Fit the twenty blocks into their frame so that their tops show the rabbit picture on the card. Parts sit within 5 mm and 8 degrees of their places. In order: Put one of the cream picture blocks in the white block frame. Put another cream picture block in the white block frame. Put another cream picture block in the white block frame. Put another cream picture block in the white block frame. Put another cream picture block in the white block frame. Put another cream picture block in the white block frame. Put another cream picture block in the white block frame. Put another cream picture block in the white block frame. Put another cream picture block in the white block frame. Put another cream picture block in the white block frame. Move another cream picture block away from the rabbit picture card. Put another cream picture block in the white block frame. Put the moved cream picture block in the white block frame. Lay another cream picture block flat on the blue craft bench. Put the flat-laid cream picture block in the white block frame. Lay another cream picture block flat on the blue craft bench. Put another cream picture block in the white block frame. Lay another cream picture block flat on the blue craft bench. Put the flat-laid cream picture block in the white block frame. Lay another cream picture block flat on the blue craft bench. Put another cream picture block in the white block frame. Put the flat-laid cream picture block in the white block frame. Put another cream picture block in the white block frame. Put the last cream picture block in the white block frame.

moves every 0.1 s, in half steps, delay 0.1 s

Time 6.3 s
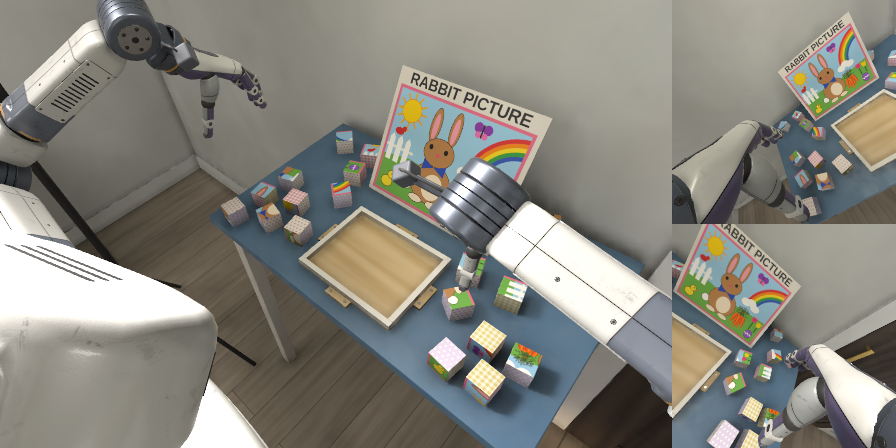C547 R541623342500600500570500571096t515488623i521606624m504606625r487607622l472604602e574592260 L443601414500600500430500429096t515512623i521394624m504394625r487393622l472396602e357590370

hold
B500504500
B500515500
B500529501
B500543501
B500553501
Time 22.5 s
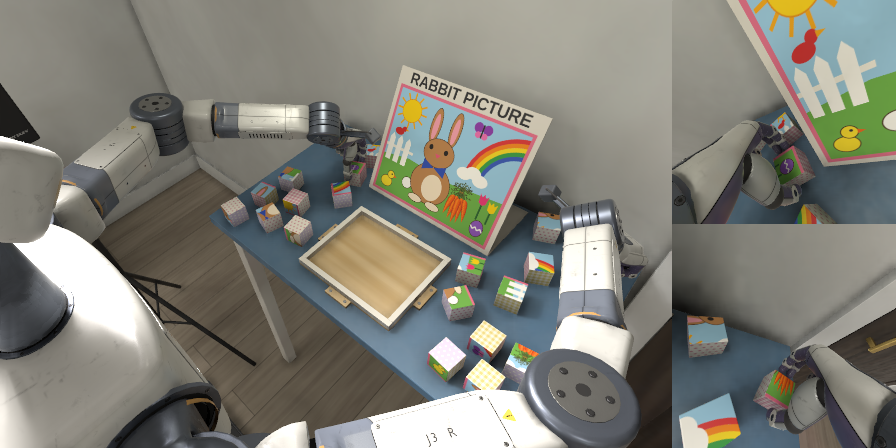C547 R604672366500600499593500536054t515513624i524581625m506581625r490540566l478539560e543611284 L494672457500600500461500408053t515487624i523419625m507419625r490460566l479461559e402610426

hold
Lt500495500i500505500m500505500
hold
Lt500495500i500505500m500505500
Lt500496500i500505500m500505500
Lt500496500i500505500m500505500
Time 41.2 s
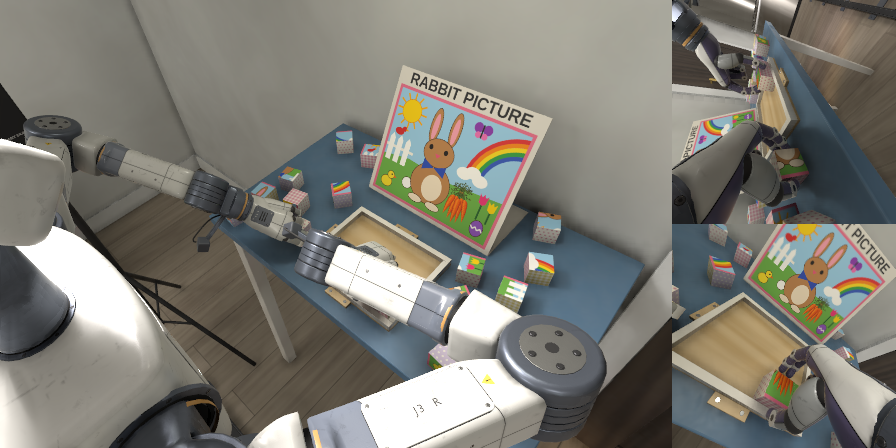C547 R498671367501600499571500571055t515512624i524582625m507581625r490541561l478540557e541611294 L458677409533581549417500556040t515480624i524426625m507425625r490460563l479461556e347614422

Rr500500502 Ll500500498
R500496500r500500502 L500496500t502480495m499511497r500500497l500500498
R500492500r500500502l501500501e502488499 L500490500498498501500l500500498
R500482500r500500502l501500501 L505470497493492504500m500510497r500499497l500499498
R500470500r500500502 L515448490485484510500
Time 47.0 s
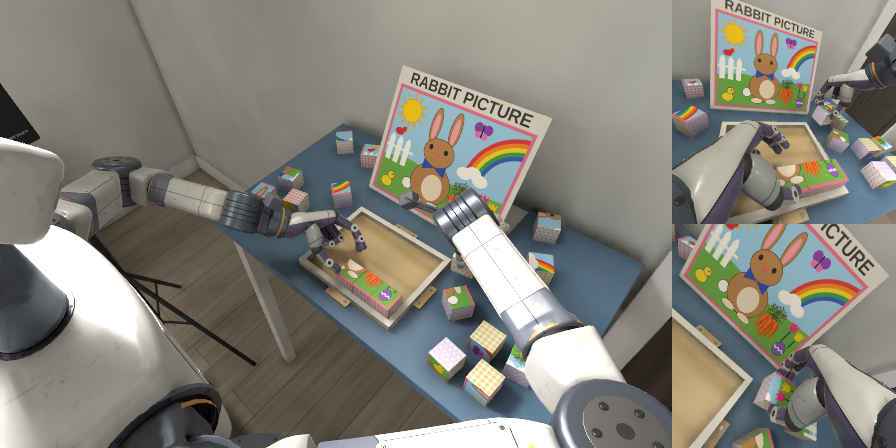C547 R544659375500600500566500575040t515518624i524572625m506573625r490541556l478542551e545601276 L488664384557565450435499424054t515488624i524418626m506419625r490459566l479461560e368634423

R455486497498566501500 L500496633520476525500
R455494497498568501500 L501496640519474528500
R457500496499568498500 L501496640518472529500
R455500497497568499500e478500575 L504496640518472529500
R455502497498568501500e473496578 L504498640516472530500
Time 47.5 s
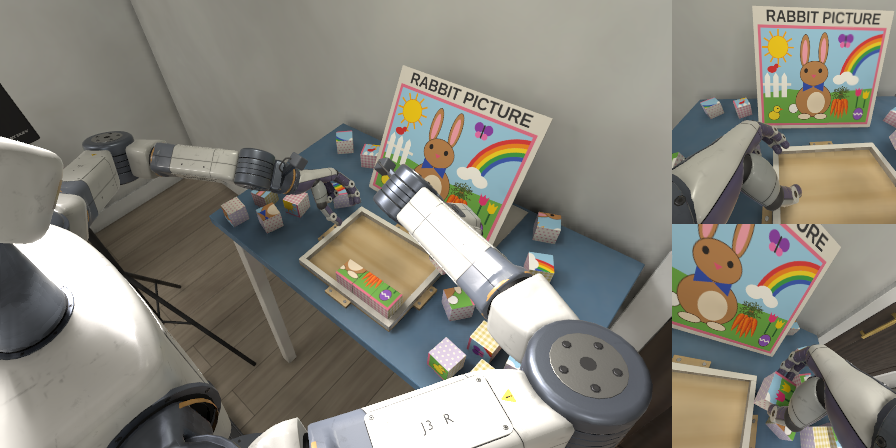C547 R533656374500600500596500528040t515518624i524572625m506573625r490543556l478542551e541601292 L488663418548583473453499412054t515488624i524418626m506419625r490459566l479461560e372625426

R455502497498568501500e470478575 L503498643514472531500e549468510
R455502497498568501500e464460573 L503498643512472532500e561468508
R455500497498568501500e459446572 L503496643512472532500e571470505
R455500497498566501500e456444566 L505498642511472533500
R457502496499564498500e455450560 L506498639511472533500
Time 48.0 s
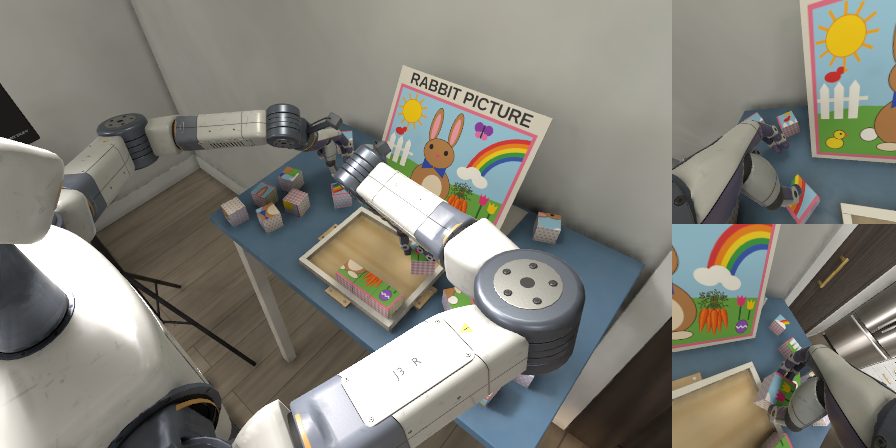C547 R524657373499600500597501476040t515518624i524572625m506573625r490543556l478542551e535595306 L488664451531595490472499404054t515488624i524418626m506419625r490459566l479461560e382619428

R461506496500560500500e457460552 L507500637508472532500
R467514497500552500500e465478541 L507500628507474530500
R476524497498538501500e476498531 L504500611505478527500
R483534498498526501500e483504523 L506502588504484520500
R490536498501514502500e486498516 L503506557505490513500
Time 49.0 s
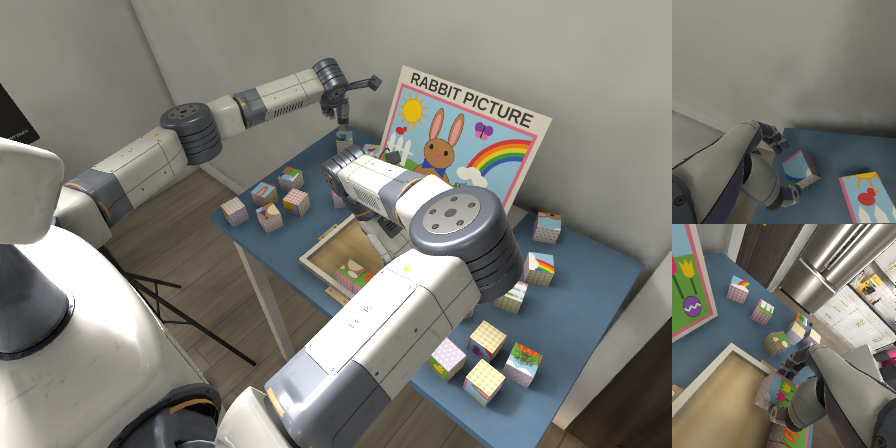C547 R513666372500600500571500430040t515518624i524572625m506573625r490543556l478542551e524588320 L488665491500600499499499400054t515488624i524418626m506419625r490459566l479461560e418613420

hold
hold
R501504493 L500502500
R504510486500502500500 L500506500
R504516482 L502514499501498502500
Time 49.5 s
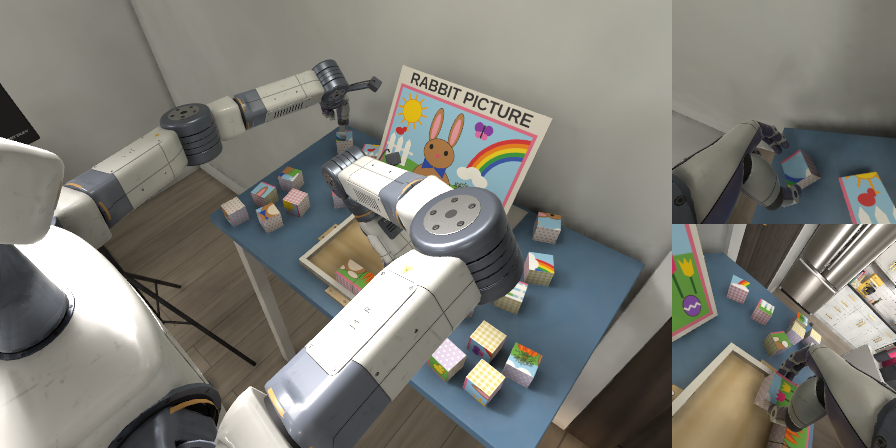C547 R514666372500600500572500430040t515518624i524572625m506573625r490543556l478542551e525588319 L488666491500600500499500400054t515488624i524418626m506419625r490459566l479461560e418613420

R501518481 L502522499
R501518484 L502526499
R500514487 L500526500
R500510491 L500520500
R499506494 L500514500
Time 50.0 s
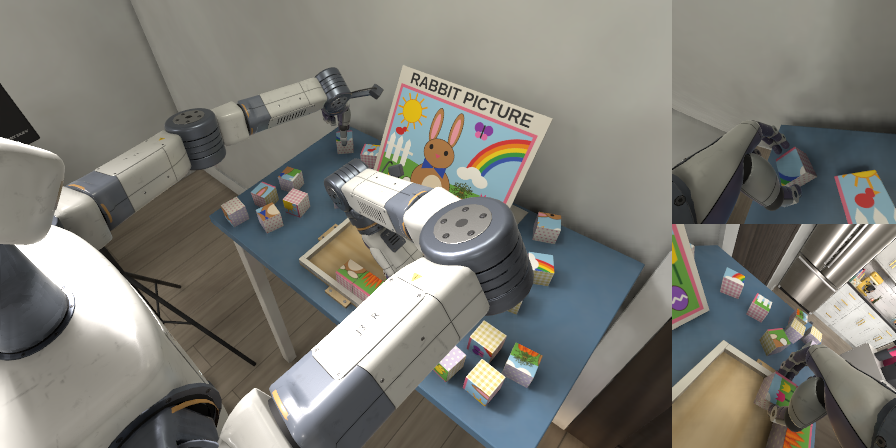C547 R514670368500600500571500430040t515518624i524572625m506573625r490543556l478542551e526590318 L488671491499600500500500400054t515488624i524418626m506419625r490459566l479461560e420615419

R500504496
hold
hold
hold
Rt500511498i499494499m500496499 Lt500495500i500510500m500505500
Rt499500500i500499500m500499500
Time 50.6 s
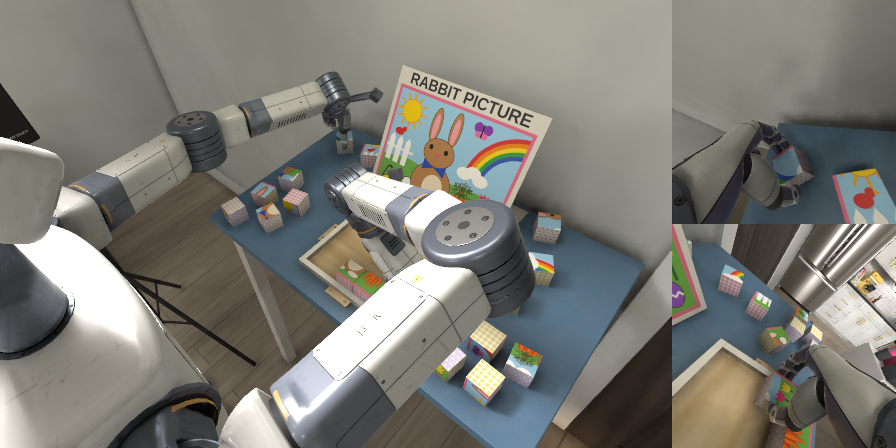C547 R514671367500600500571500429040t516517624i524572625m506572625r490543556l478542551e527590317 L488673491499600500500500400054t515488624i524419626m506419625r490459566l479461560e420616418

Rt500498500i500502500m500502500 L500498500t500495500i500506500m500505500
Rt500496500i500504500m500504500 Lt500496500i500503500m500505500
Rt500495500i500509500m500508500r500499502l500499501 Li499504499m500502499
Rr500497503l501497503 Lt501490499i499508499m500504499r500500498l500500498
Rt500499500i500505500r500498506l501498505 Lt502482497i499511498m500507498r500500497l501500497
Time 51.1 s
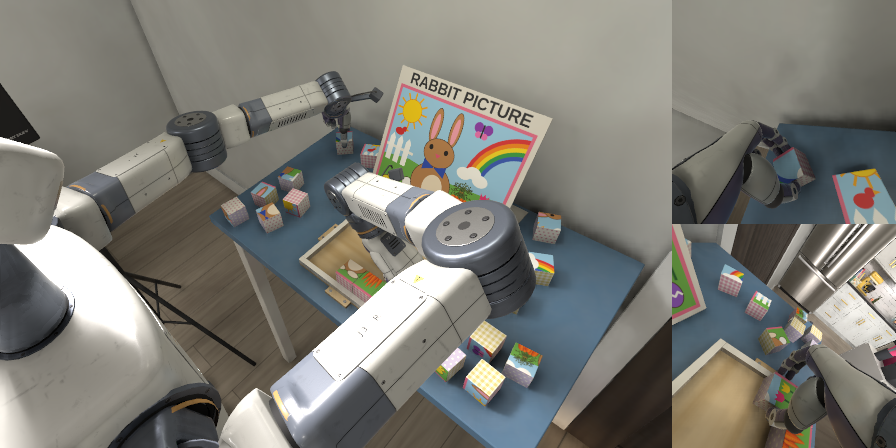C547 R514671367500600500571500429052t516512624i524578626m506578625r490542557l478541552e527590317 L488672491499600500500500400042t515484624i524427626m506426625r490459566l479461560e420616418

Ri500501500r500499504l500499503 Lt502480496i499511498m500508498
Rr500500503l500500502 Lt502479496i499513497m500509498r500500497l501499497
Rt499501500r500500502l500500502 Lr500500497
Rr500500502 Ll500500498
Rr500500502 Lt502479496i498513497r500500497l500500498
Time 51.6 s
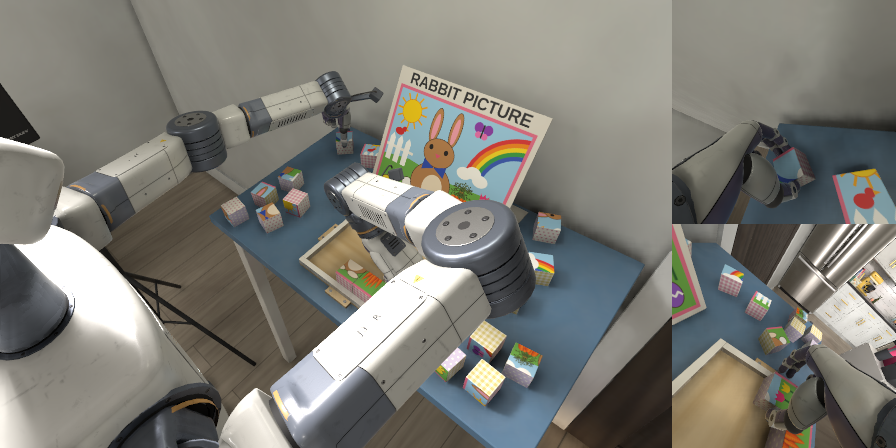C547 R514671367500600500571500430054t515512624i524581625m506581625r490540562l478539556e527590317 L488672491499600500500500400040t515483624i525428626m507427625r490459561l479460555e420616418

R500496500r500500502l501500502 L500496500
R500492500r500500502 L499488498i498512497r500499497l500499498
R500484500r500500502 L500470487500508500500
R500474500l500500501 L500446466500520500500t502480496m499508498r499499498l500499498
R501468497 L505432436499536498500
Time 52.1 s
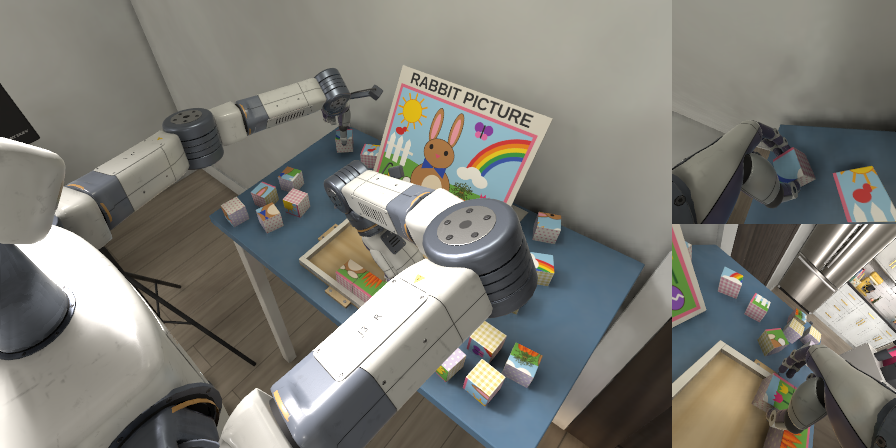C547 R514668367500600500571500430054t515512624i524581625m506581625r490540565l479539559e527589317 L489667488499600500494500400040t515483624i524429626m507427625r490459557l479459552e415614421

R503468496 L507434406499554498500e407476538
R510476490501500502500e505474484 L509448380500568500500r500499499l500499499
R523486479501498502500e509468475 L514470364498578501500
R539494463502496504500e517464459 L521486355498584501500
R556498448505494504500e532472436 L527496354498586501500
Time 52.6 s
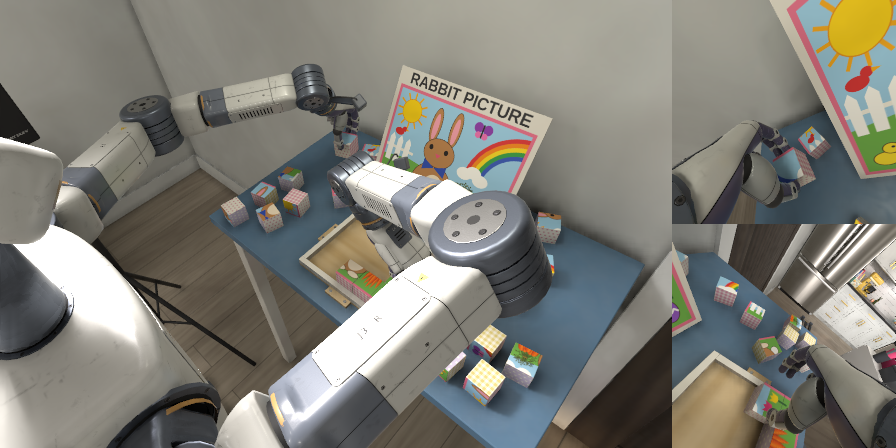C547 R518663363499600501572501431054t515512624i524581625m506581625r490540566l479539559e529582312 L491656460500600501442501419040t515483624i524429626m506427625r490458556l478458551e394611428

R570500436506492506500 L530500355497586499500
R581500427506492506500 L536500354496586500500
R582500425506492506500e547508389 L541500359498586501500
R584500424506492506500e542512383 L545500358498588501500
R583502422506490508500e531508384 L549500361497586499500
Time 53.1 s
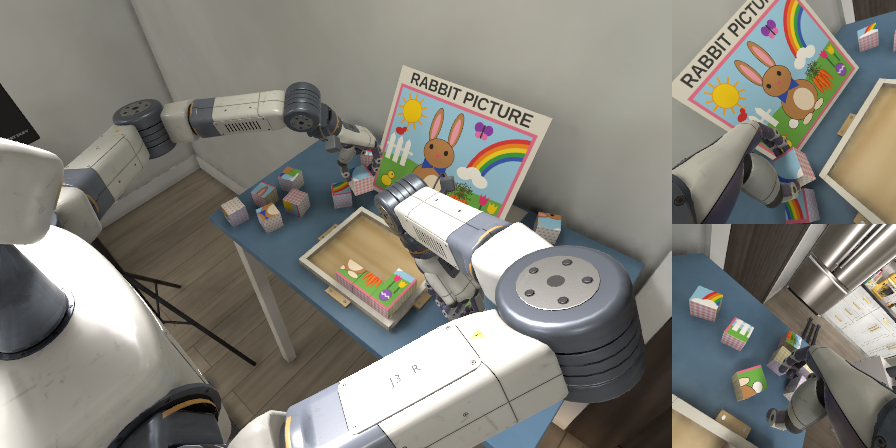C547 R537663346493600506576509436054t515512624i524581625m506581625r490540566l479539559e540582287 L500656426499600501403500477040t515483624i524429626m506427625r490458556l478458551e394613428

R585500421506492506500e520502388 L555500360497586499500
R581500426506492506500 L559500363497586499500
R574500434504492507500 L562502365498586501500
R563502444503494505500 L562506374498582501500
R548504459502496504500 L560514387497572499500e596516451
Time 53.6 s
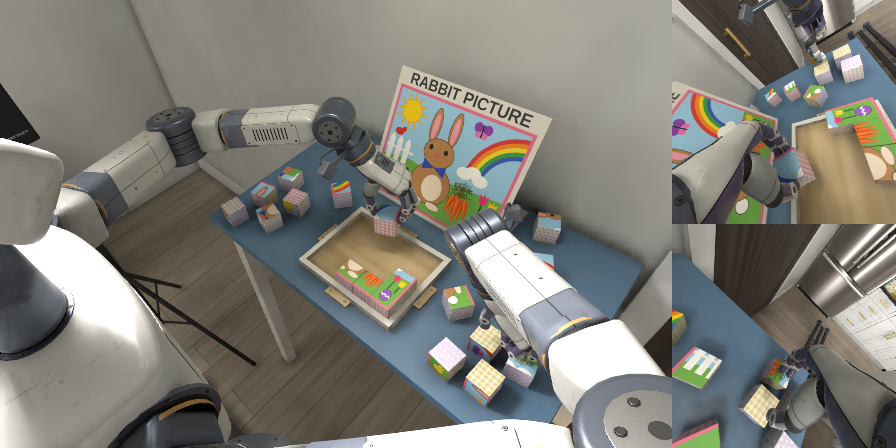C547 R555663329486599509580516442054t515512624i524581625m506581625r490540566l479539559e543584262 L514657393499600500412499547040t515483624i524429626m506427625r490458556l478458551e414617421

R531506472503496501500e501516459 L547528414499556498500
R515510485 L530540446499536498500
R504512495 L514544475500518500500
R500510500 L505532493
L500520500
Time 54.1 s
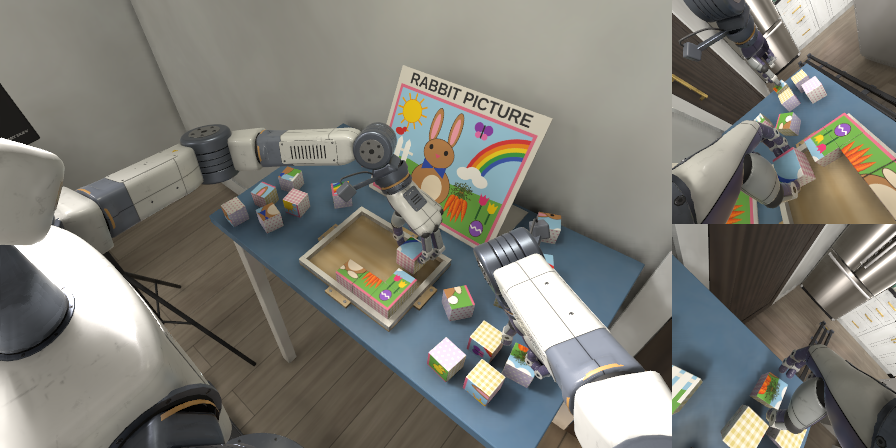C547 R560665326486598510581517443054t515512624i524581625m506581625r490540566l479539559e543586257 L521664380500600500429500570040t515483624i524429626m506427625r490458556l478458551e426621414

hold
L500502500
R500502500
Lt501480496m500507498r500499500
L500500500
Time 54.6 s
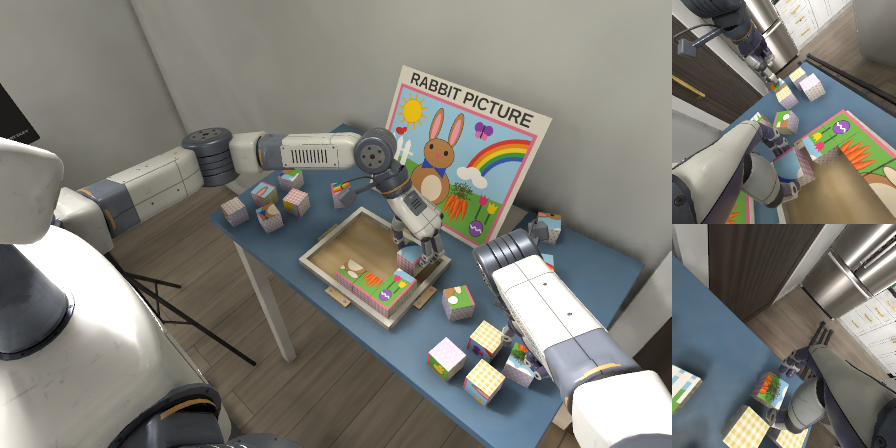C547 R560666326486599510581517443054t515512624i524581625m506581625r490540566l479539559e543587257 L521666380500600500428500570040t515483624i524429626m506427625r490458556l478458551e426622413

R500502500 L501504493
R500506500500502500500 L503510485
R500514500 L505516479499498498500
R500522500500504500500e504518503 L503518480
R500528500e505528502 L501518484
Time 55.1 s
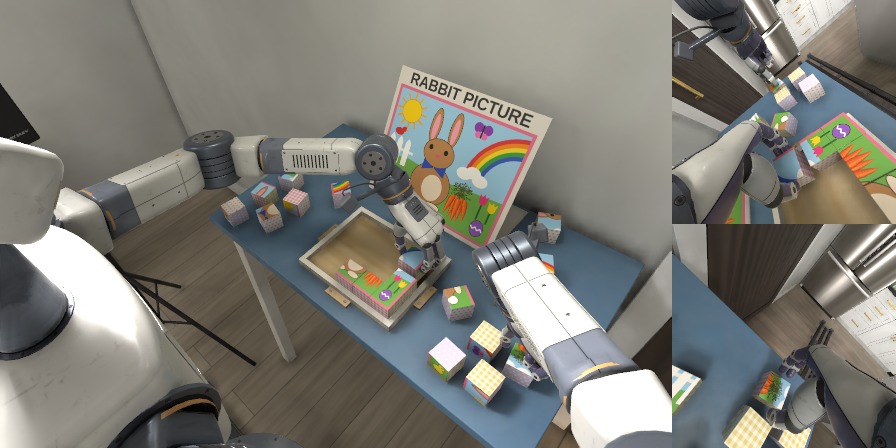C547 R560668326486598510580517442054t515512624i524581625m506581625r490540566l479539559e544588258 L522669377500600500428500569040t514483624i524429626m506427625r490457556l478458551e427624413

R501532497 L500514487
R502524499 L501510488
R500516500 L500508491
hold
R500504500
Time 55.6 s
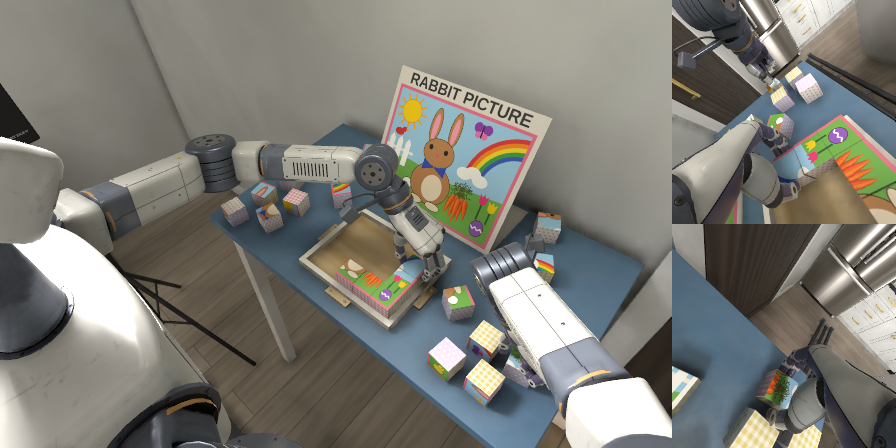C547 R559674326486599510579517441054t515512624i524581625m506581625r490540566l479539559e544592258 L522671375501600500428501569040t515483624i524429626m506428625r490457556l478458551e427625412

hold
hold
L501502497t501478495
L500500500500500500500
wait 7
Rt500505500i500495500m500495500 Lt501483497i499509498m500506499
Lt500493499i500504499m500502499
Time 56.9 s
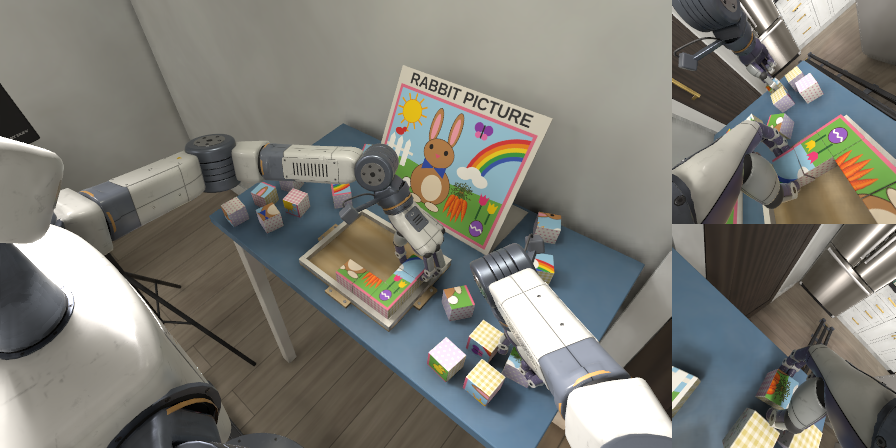C547 R560674326486599510579517442054t515512624i524581625m506581625r490540566l479539559e544592258 L522671375500600500428500569040t515483624i524429626m506428625r490457556l478458551e427625412

R500498500t500505500i500495500m500495500 L501500497t500501500i500499500m500499500
Rt500504500i500495500m500495500 Lt500503500i500497500m500497500
Rt501500500i500495500m500495500 L501500497t500504500i500495500m500495500
Rt501506499i500497499m500498499 Lt500505500i500491500m500493500r500500503l500501501
Rt501514498i499495499m500496499r500500497l500500498 Li500493500r500500504l501502505
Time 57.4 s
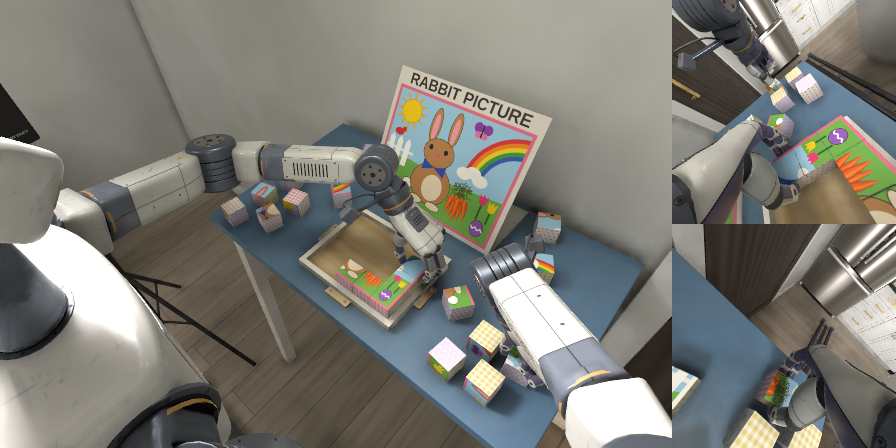C547 R560674326486599510579517442044t515516625i524574626m506574625r490540566l479539559e544592258 L522671375500600500428500569048t515487624i524424626m506423625r490457556l478458551e427625412

Rt501523495i499493498m500493497l501500497 Lt501500500r500501504l500502504
Rt501520496i499491499r500500497 Lt500498500r500504505l501502504
Rt501520496i499489498m500490497r500500497l501501497 L500502500t500498500r500503504l500501505
R500502500i499488498 Lr500501504
Rr500500497l500500498 Lr500500502
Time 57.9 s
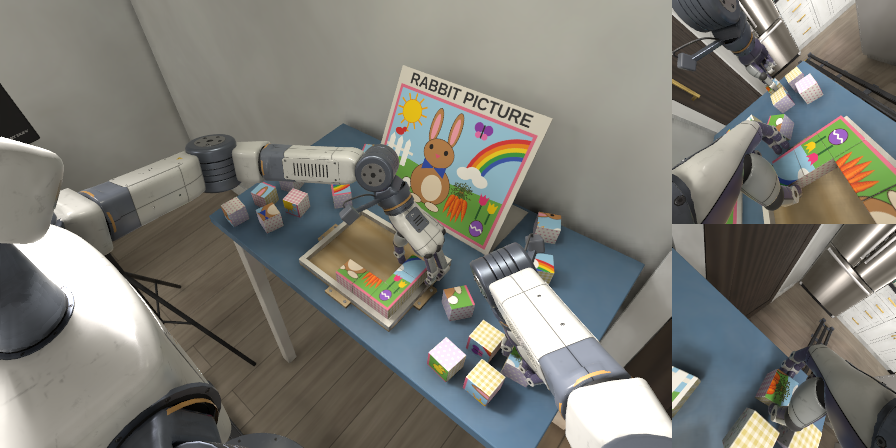C547 R560674326486599510579517442041t515519624i524575625m507575625r490540562l479539556e544592258 L522671375500600500428500569054t515488624i524419626m506419625r490460563l479461557e427625412

R500500500r500500497l500500498 L500498500r500500502
R500492500 L500494500
R500482500i499489498r500501497l500501498 L500490500
R500460500 L500480500
R498436501500498500500 L500470500
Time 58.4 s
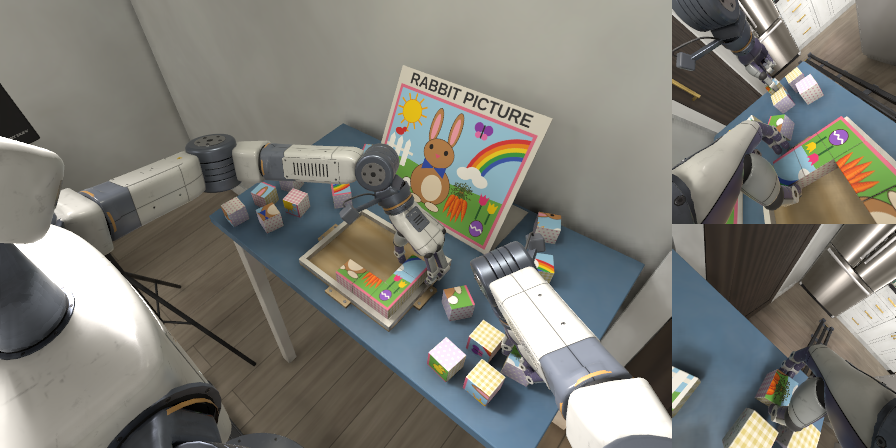C547 R560672326486599510579517442041t515519624i524574625m507575625r490541558l479540553e544592258 L522670375500600500428500569054t515488624i524419626m506419625r490460566l478461559e427625412

R491426509500486500500r499501499l500501499 L496466502500502500500
R481430519498472501500 L491470505500506500500
R468454533498452501500e495474503 L480482513500514500500
R457476548500434500500e497480506 L467492522500524500500
R449492557500420500500e498488510 L444498536500536500500
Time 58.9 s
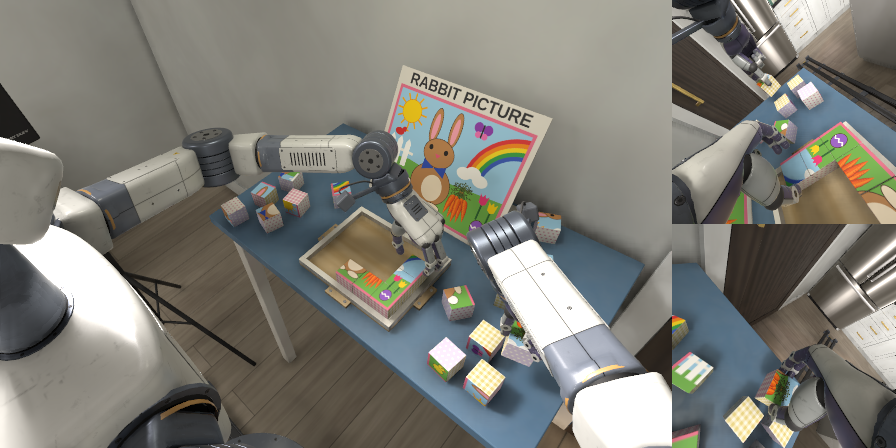C547 R555657330484598506591517462041t515519624i524574625m507575625r490542556l478541551e543585256 L519664376501600500432500573054t515488624i524419626m506419625r490460566l478461559e425622414

R443498559500416500500e500496513 L429500545500548500500
R443500559500414500500e500496513 L414500552500556500500
R443500559501414502500e500496513 L409500555501562502500
R443500559501414502500 L404500558501564502500
R443500559501414502500 L404500558499564503500
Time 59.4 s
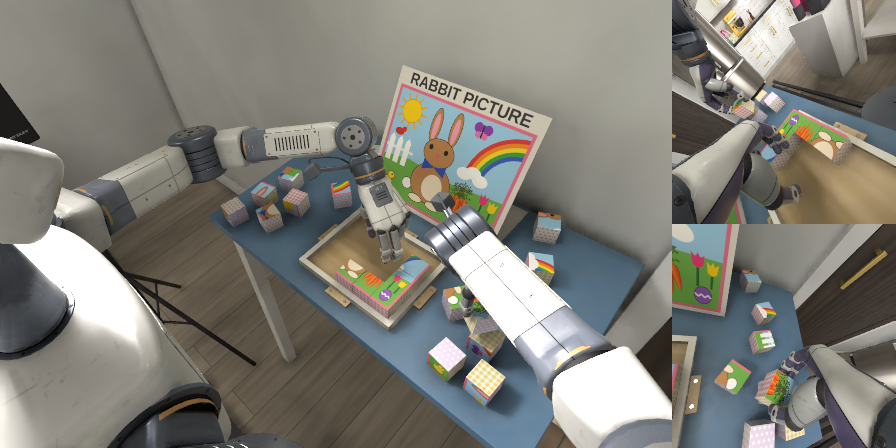C547 R541656344484598493593518531041t515519624i524574625m507575625r490542556l478541551e543584260 L500663388501600501470500595054t515488624i524419626m506419625r490460566l478461559e415623419

R442500558503414501500 L404500558499564503500e464492517
R441500559503414501500 L405500559499564503500e464488517
R441500559500414500500 L405500559501564502500e464486517
R441500560500414500500 L403500560501564502500e460478519
R441498560501414502500 L403500560501566502500e457460521
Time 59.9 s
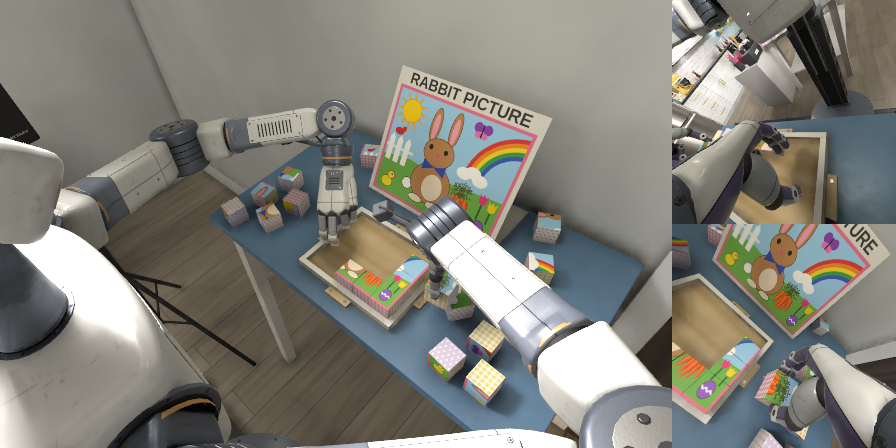C547 R529657356491598485555518582041t515519624i524574625m507575625r490542556l478541551e543585266 L479663400501600500517500598054t515488624i524419626m506419625r490460566l478461559e407622423

R442500558501416502500 L405500559501564502500e455442522
R441500556501414502500 L404500558501564502500e452428521
R441500556501414502500 L406500557501562502500e455430517
R442500558501412502500 L411500554499558503500e455436513
R442502558502414499500e496518548 L422500548499552503500e459444508
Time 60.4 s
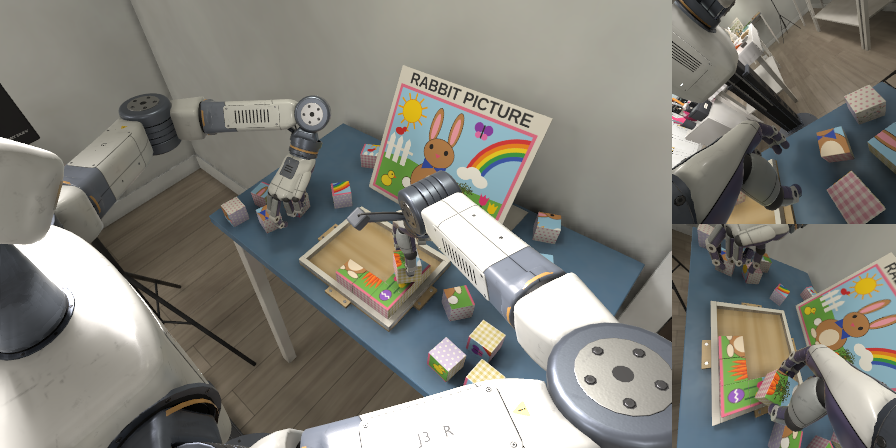C547 R513656372504598482479518596041t515519624i524574625m507575625r490542556l478541551e542589283 L454663416501600500569499572054t515488624i524419626m506419625r490460566l478461559e393606428

R448514550502422499500e487536575 L438502537501542502500e470452503
R453528543500432500500e485546569 L457506525501530502500e479464502
R469542530498452501500e488546554 L476506515501516502500e488480499
R484550517501474502500e492536532 L490510507e496496500
R494542506503490501500 L496510502
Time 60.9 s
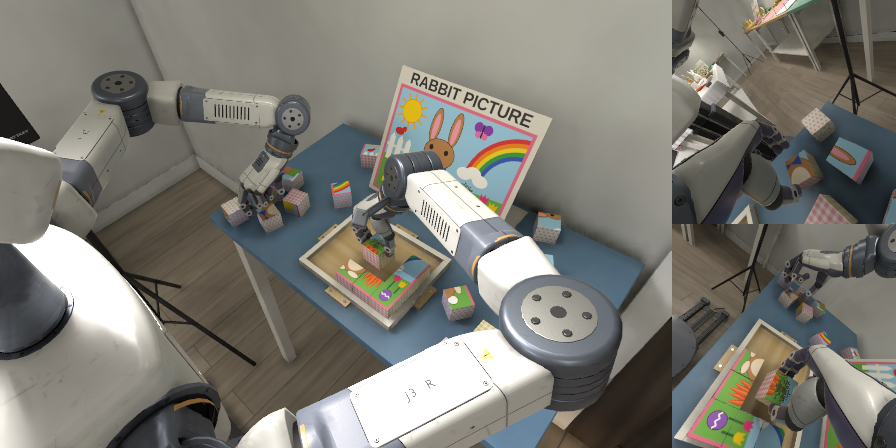C547 R503661382512598487433518572041t515519624i524574625m507575625r490542556l478541551e539596296 L442664423500600499586500551054t515488624i524419626m506419625r490460566l478461559e388599429

R498526501502496499500 L500506500500500500500
R500510500 L500502500
R500504500
hold
hold
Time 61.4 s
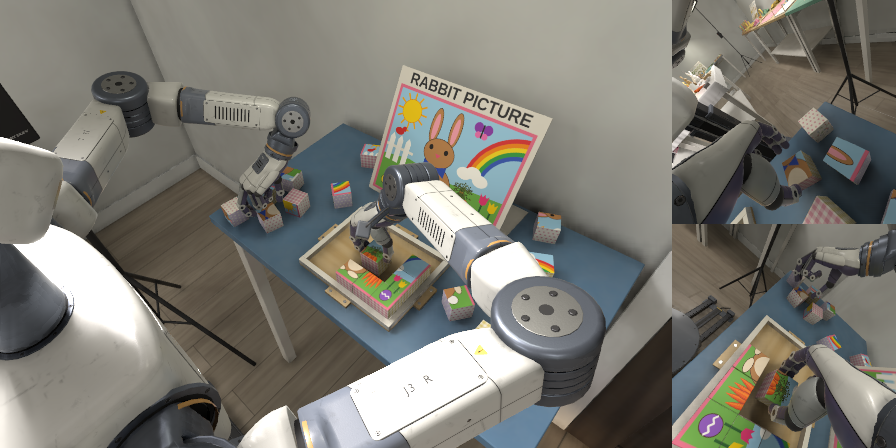C547 R502667383513598488430518569041t515519624i524574625m507575625r490542556l478541551e539599298 L442666423500600500586500551054t515488624i524419626m506419625r490460566l478461559e388599429

R501506493499502503500 L500502500
R498514488499504503500 L500504500
R496518484499504503500 L501512502503502501500
R495518487499502503500 L501520502
R494516489 L501528502
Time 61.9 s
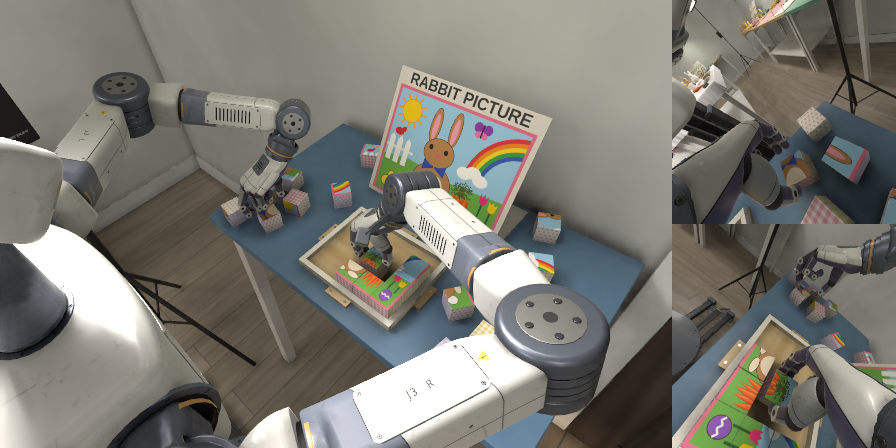C547 R502670381511599487431517570041t515519624i524574625m507575625r490542556l478541551e540601296 L442668423500600501587500550054t515488624i524419626m506419625r490460566l478461559e389600429

R495514491t503520496m499490498r500501499 L501528502
R495510496 L500522500
R496508497 L500514500
hold
hold
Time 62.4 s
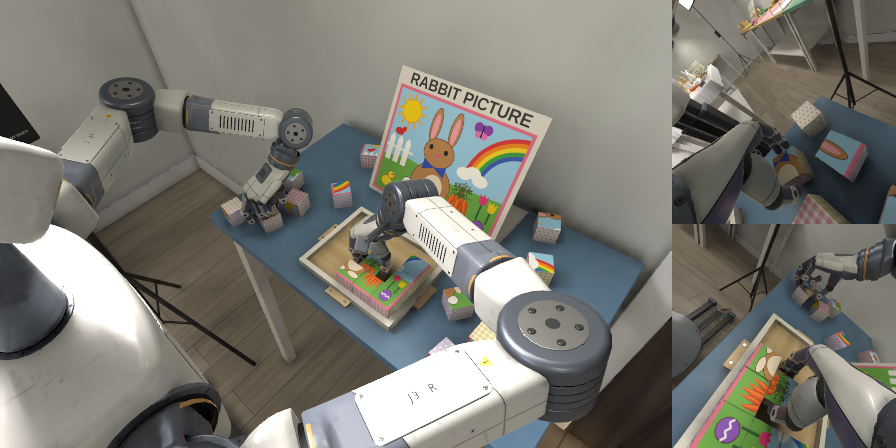C547 R501672380511599487431517570041t515519624i524574625m506574625r490543556l478541551e540602296 L442672423500600501587500550054t515488624i524419626m506419625r490460566l478461559e389602429

hold
R500500500
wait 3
Rt501518497i499491499m500492498 Lt500496500i500504500m500503500
Rt501507499i500496499m500497499 Lt500495500i500505500m500505500
R499504498t500499500i500501500m500501500 Lt500495500i500505500
Rt500497500i500503500m500503500 L498498501t500496500i500505500m500505500
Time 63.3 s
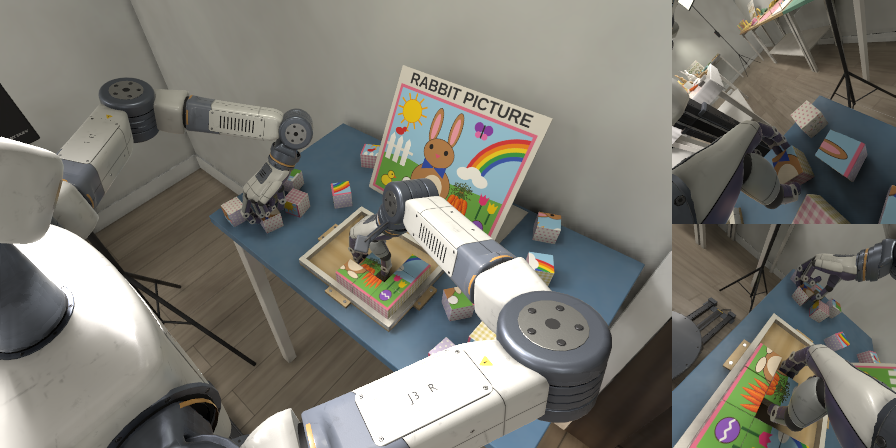C547 R501672380511599487431517570042t515517624i524575625m506575625r490543556l478541551e540602296 L442672423500600501587500550045t515484624i524423626m506423625r490460566l478461559e389602429

R499502498t500496500i500505500m500505500 Lt500496500i500505500m500505500
Rt500495500i500507500m500506500r500500503l500499502 Lt500499500i500501500m500501500
Rt500497500i500504500r500499504l501498505 Lt501491499i499503499m500502499r500499499l501500499
Rm500502500r500498507l500499504 Lt501483497i499507498m500506498r500500497l501500497
R500500500 Lt501479496i499510498m500509498
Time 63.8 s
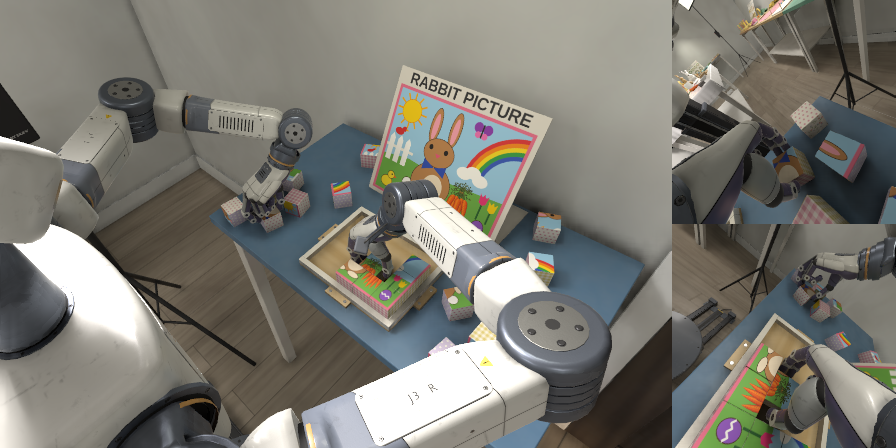C547 R501673379511599487431517570054t515512624i524581625m506581625r490541560l478540555e540602295 L442672424500600501587500550041t515481624i524425625m506425625r490460565l479461558e389602429

Rr500500504l500500502 Lt501481496r500500497
Rr500500502 L502502499t502480495i499511498m499510497r500500497l501499497
R498492501491500491500r500500502 Lt502480496r500500497
R497480504482500483500r500500502l500500502 L500500500r500500497
R500478500482500483500r500500502 L498492501r500500497l500500498
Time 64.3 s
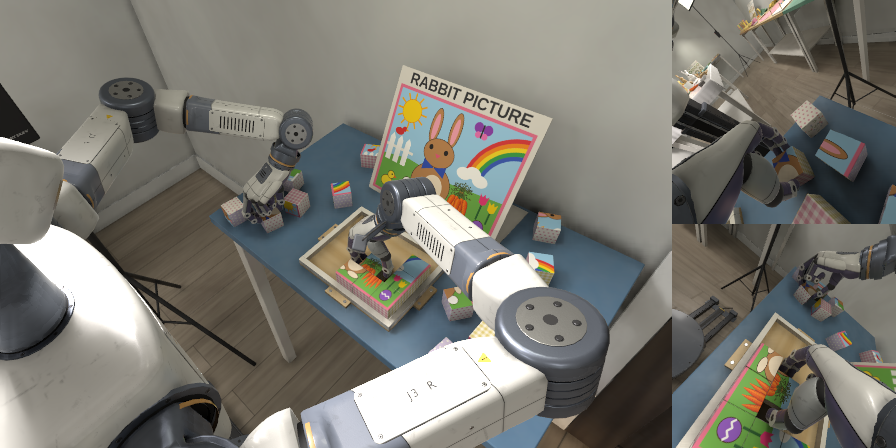C547 R501671379516597482432524569054t515512624i524581625m506581625r490541565l478540557e539599299 L442672423500600501587500550040t515481624i524426625m506426625r491460560l479460554e389603429

R509490491 L498484501500498500500
R516498483498500496500l501500501 L507462496500488500500
R520500478 L517438489500474500500r499499498l500499499
R517500480 L529428482500452500500
R513500486l500499501 L538436478500434500500e499476498
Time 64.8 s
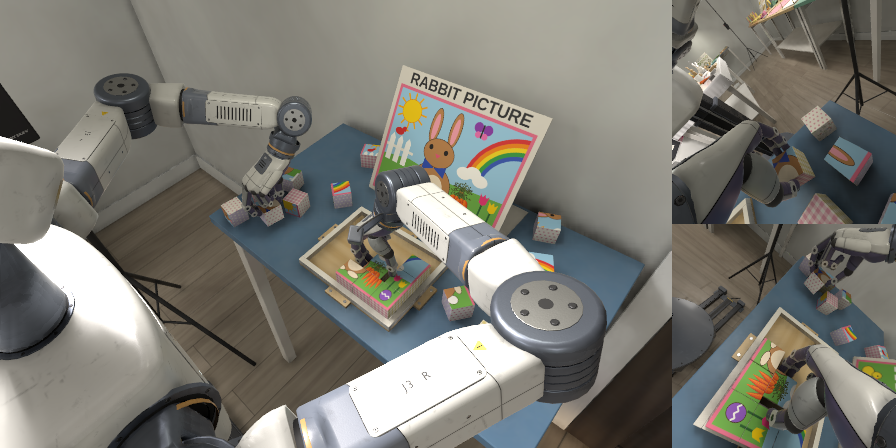C547 R504669376520595478433530568054t515512624i524581625m506581625r490541566l479540559e539597298 L444664422500600501580499560040t515481624i524426625m506426625r490460557l479460552e388600429

R507502492 L546460476500422500500r500498499l500499499e502484499
R505500497 L551480473499416498500e491494500
R499498503 L551494473497414499500e488504502
R493494508 L550500471499414498500e479504502
R490490507 L549502472499412498500e470502503
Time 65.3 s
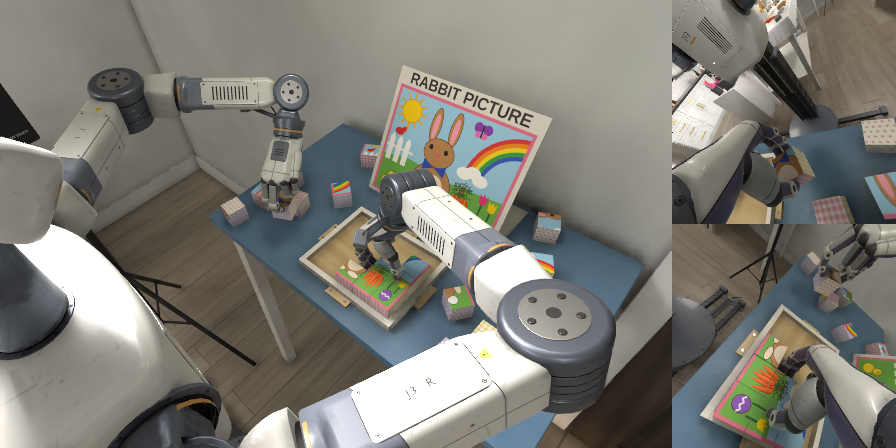C547 R505669375520595478433530568054t515512624i524581625m506581625r490541566l478539560e540597297 L457656415499600500518500598040t515481624i524426625m506426625r490458556l478458551e387597429

R496486505 L549502472499412498500e467498502
R498476501e498484501 L550500471499412498500
R502466499e499480498 L550500471501414497500
R506464499500502500500e501480493 L550500471501414497500
R515472499501506502500e502484487 L549502472501414497500
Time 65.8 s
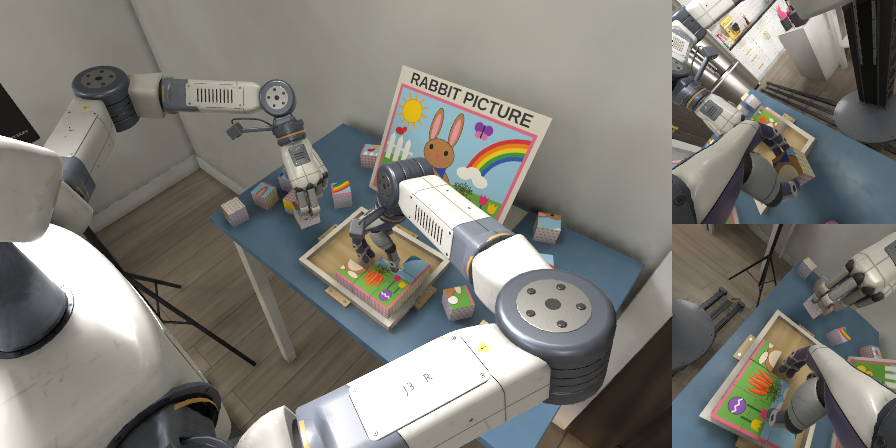C547 R504664376520595478433530568054t515512624i524581625m506581625r490541566l478539560e539595297 L468656409499600500454499589040t515481624i524426625m506426625r490458556l478458551e381596429

R542482498504516503500e507492476 L547500473501418497500
R570492499505526504500 L545500474501424497500
R597498496508536507500 L543500475501430497500
R614500496511544508500 L540502477500436500500
R627500496513548507500 L534500480500440500500
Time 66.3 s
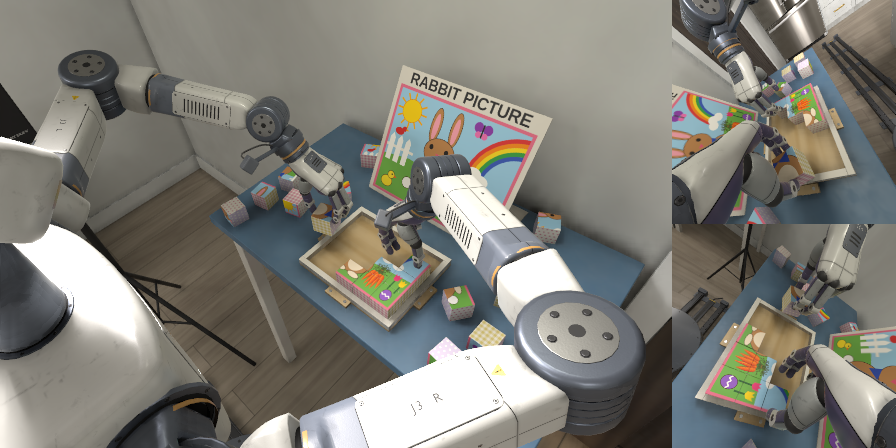C547 R519661375512597479447524581054t515512624i524581625m506581625r490541566l478539560e541594290 L479656403500600500409500542040t515481624i524426625m506426625r490458556l478458551e380588428

R627500496514550504500e511508453 L531500481499446498500
R629500495513550502500e509506457 L529498482501448497500t500480495r500499499e539472488
R626500494514550501500e507508467 L529500482500446500500
R626500494514550501500e506510472 L534500482500442500500
R627500496515548499500e503506480 L537500480500440500500
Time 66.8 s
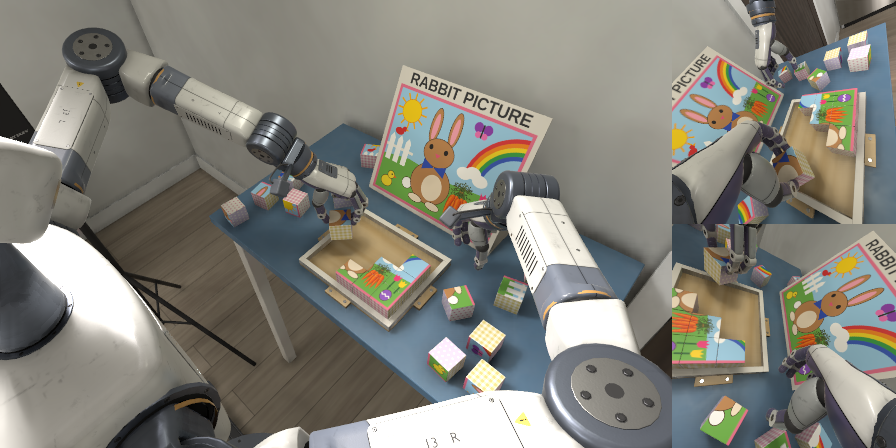C547 R552661375500599488489512599054t515512624i524581625m506581625r490541566l478539560e545597277 L487656398499600500400499492040t514481624i524426625m506426625r490457556l478458551e391577424

R626500494515548499500 L541500476502434499500
R617502495514546497500 L543500475502426499500
R597504496512538496500 L544508477502426499500
R573512497507530496500 L541518478500432500500e597506465
R545520499505518497500 L527534483500450500500t503480496e577512470
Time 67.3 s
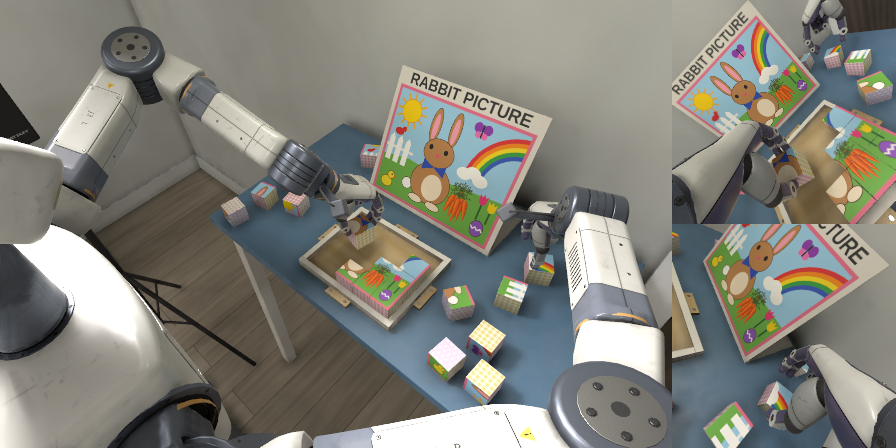C547 R579662374499600499524501597054t515512624i524581625m506581625r490541566l478539560e545600276 L498658392500600500421500438040t514481624i524426625m506426625r490457556l478458551e412578419

R523524501504510498500 L515544490500470500500
R507520501 L505540497
R501514502 L501526502
R498506501 L500512500
hold
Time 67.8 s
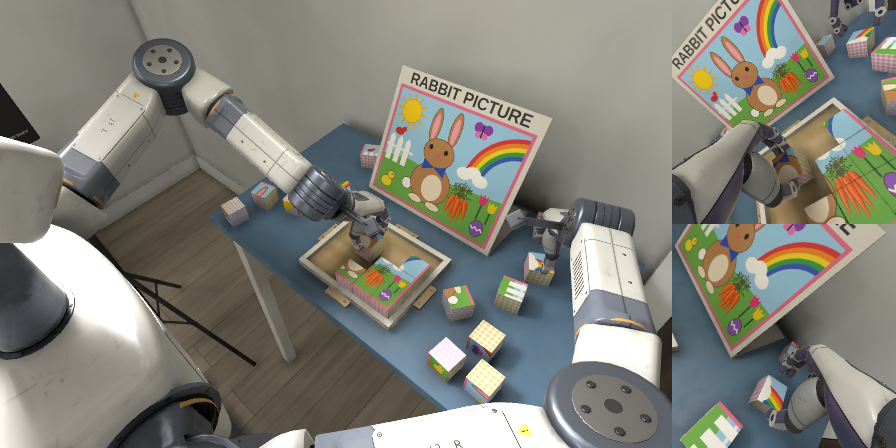C547 R582666374500600500528500596054t515512624i524581625m506581625r490541566l478539560e545602277 L500666391500600500430500429040t515481624i524426625m506426625r490457556l478458551e420582416

hold
hold
hold
R500502500 L502506495
R502506499 L507512487
R502512499499498498500 L508518485499500498500
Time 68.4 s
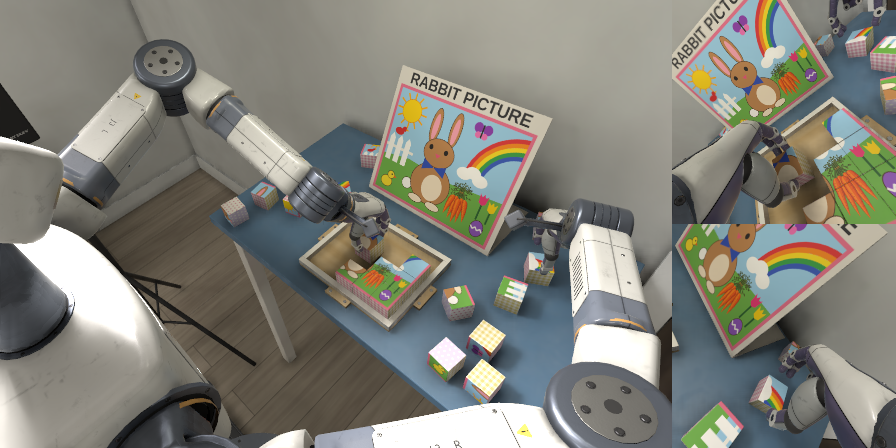C547 R582666374500600500528500596054t515512624i524581625m506581625r490541566l478539560e545602276 L500666391500600500430500429040t515481624i524426625m506426625r490457556l478458551e421583416

R502520499 L509518486
R500526500 L506516490
R500528500 L505514493
R500520500 L504510495
R500514500 L504506498
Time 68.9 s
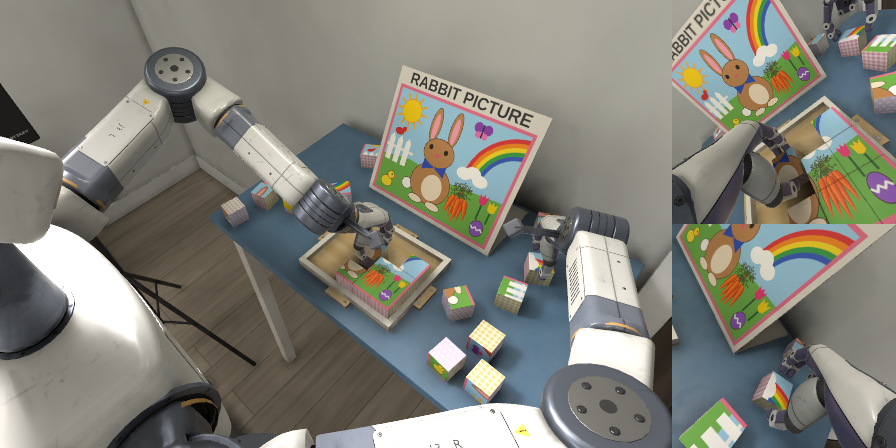C547 R582671374500600500527500596054t515512624i524581625m506581625r490541566l478539560e545605277 L502670388500600500430500429040t515481624i524426625m506426625r490457556l478458551e423586415

L502504499
hold
hold
Rt500505500i500495500m500495500 Lt500490498i500505499m500505499
Lt500501500i500501500m500501500
